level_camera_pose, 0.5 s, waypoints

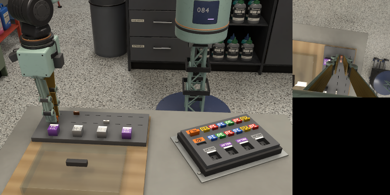R -301 600 828, 0 100 0, 7 0 100, 20. Base. Camera 659, 0 55 84, 100 0 0
R425650457500600500507500600020 B500500500

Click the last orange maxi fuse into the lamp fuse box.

R425651457500600500507500600000
